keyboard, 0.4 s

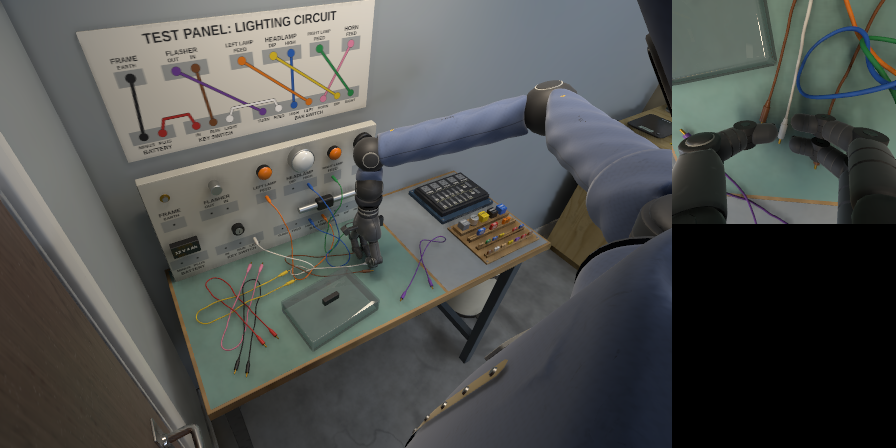R 118 888 804, 4 99 -10, -39 11 91, 14, tips 0 -19 159, 15 17 160, -15 17 160. Base. Camera 912, 2 68 74, 100 -3 0

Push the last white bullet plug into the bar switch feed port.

> f18 s2
